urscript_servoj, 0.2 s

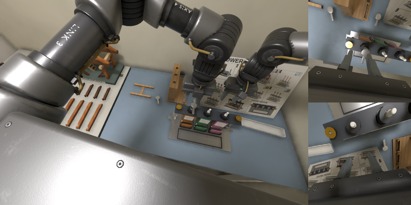R joints 103 27 -119 97 -65 9 -22, 542 -229 167, 0 1 -100, -3 100 1, 44. L joints 106 -8 -107 94 -69 14 17, 449 -51 219, 1 0 -100, 8 -100 0, 38. Torso joints 796. Base. Camera 116 19 677, 50 15 -85, 29 -96 0
servoj([1.7894, 0.4683, -2.0770, 1.6919, -1.1419, 0.1494, -0.3902]) # right
rq_move(153) # right
servoj([1.8500, -0.1430, -1.8727, 1.6491, -1.2111, 0.2441, 0.3027]) # left
rq_move(166) # left
set_torso([0.796])
set_base([0.000, 0.000, 0.0000])

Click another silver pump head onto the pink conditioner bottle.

servoj([1.7971, 0.3523, -2.1205, 1.6072, -1.0917, 0.2016, -0.7973]) # right
servoj([1.8670, -0.0378, -1.9046, 1.7737, -1.1779, 0.2218, 0.3129]) # left
set_base([0.000, 0.000, 0.0003])
